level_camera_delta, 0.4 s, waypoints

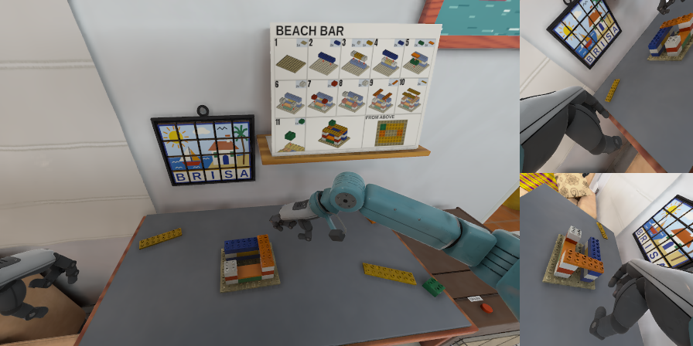R 88 456 357, -1 100 3, -90 -2 43, 27, tips 16 18 107, 16 76 107, 6 43 74. L -388 394 172, 0 100 0, -15 0 -99, 26, tips 15 -18 124, 15 -75 125, 7 -44 74. Base. Head -16 34. Camera 547, 0 56 83, 100 0 0

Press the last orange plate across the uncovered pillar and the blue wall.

R570510540503563503501t500499500i500499501m500500500 L500500500500500500501t500501500i500500500m500500500 B500499500 E500500
